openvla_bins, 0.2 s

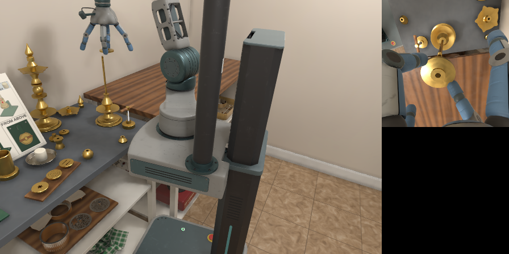R -355 -337 1132, -6 87 49, -15 -49 86, 51, tips 0 -52 157, 98 0 156, 0 18 157, -97 0 155. Base. Camera 579, 6 -87 -49

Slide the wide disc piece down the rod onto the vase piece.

121 133 122 128 128 128 57 128 128 128 128 128 128 128 128 128 128 128 128 128 128 128
